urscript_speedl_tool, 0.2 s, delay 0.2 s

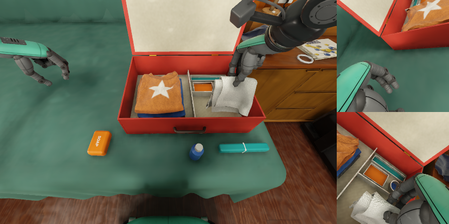R 192 258 282, -1 99 -16, 1 16 99, 4, tips 17 38 124, 23 59 126, 3 55 124, -10 43 56, -22 42 51. L -359 288 323, 0 100 0, -73 0 -69, 34, tips 15 -23 125, 24 -71 125, 7 -72 126, -10 -40 66, -22 -39 59. Base. Head 0 27. Camera 436, 0 83 56, 100 0 0

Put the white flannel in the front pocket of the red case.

speedl(in_tool([-0.001, -0.010, 0.080, 0.15, 0.00, 0.00]), a=5) # right
rq_move(255) # right
set_thumb([0.000, 0.000, 0.000]) # right
set_index([0.000, 0.000, 0.000]) # right
set_middle([0.000, 0.000, 0.000]) # right
set_ring([0.000, 0.000, 0.000]) # right
set_little([0.000, 0.000, 0.000]) # right
speedl(in_tool([0.000, 0.000, 0.000, 0.00, 0.00, 0.00]), a=5) # left
rq_move(166) # left
set_thumb([0.000, 0.000, 0.000]) # left
set_index([0.000, 0.000, 0.000]) # left
set_middle([0.000, 0.000, 0.000]) # left
set_ring([0.000, 0.000, 0.000]) # left
set_little([0.000, 0.000, 0.000]) # left
set_base([0.000, 0.000, 0.00])
set_head([0.00, 0.00])
